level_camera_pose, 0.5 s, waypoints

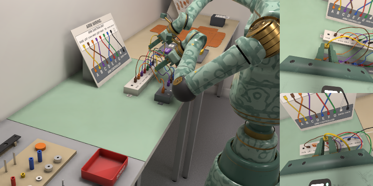R 102 541 1602, -66 71 26, 37 0 93, 15. L 126 565 1383, -65 71 26, 37 1 93, 15. Base. Camera 729, 3 45 89, 100 -7 0
R525635650434571526537500593015 L532641596435571526537501593015 B500500500

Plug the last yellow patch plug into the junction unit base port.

R532642658434571526537500593000 L548648601435571526537500593000
